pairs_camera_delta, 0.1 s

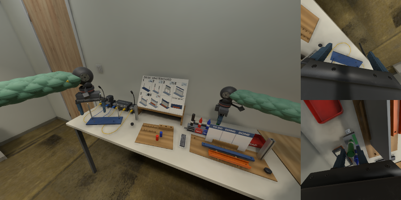R 486 147 709, 1 90 43, -54 37 -76, 33. L -335 67 590, 0 90 43, -97 10 -21, 110. Base. Camera 579, 0 -90 -44

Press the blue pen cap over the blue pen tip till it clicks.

R: position x=-1 y=-11 z=-6 | L: position x=-1 y=+0 z=+0 | base forward=+0 left=+0 turn_left=+0.0
